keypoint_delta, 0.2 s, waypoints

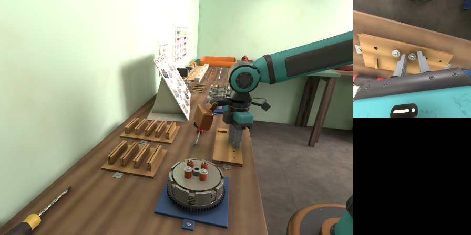R 201 354 620, 0 100 0, 22 0 -98, 28. Camera 371, 0 39 92, 100 -1 0

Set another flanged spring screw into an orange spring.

R500500500507500472495500527
